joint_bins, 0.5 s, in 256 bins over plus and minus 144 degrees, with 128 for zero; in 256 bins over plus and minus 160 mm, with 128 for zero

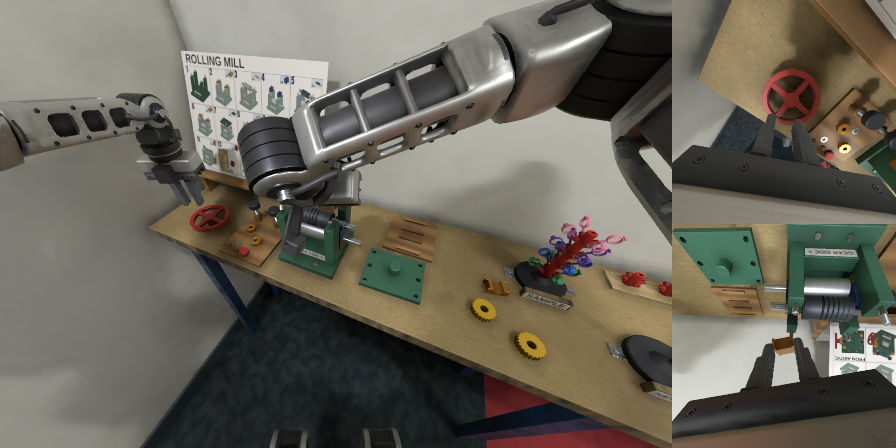R joints 112 3 -106 105 -108 97 -71, 449 -11 1036, 62 -32 -72, 24 95 -21, 27. L joints 100 38 -117 52 -70 79 10, 575 357 941, 0 0 -100, 0 -100 0, 24. Torso joints 415. Base. Camera 122 -1 1292, 72 -1 -70, -1 -100 0

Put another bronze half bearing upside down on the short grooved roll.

124 126 126 127 123 127 142 41 128 128 128 128 128 128 128 55 128 128 128 128
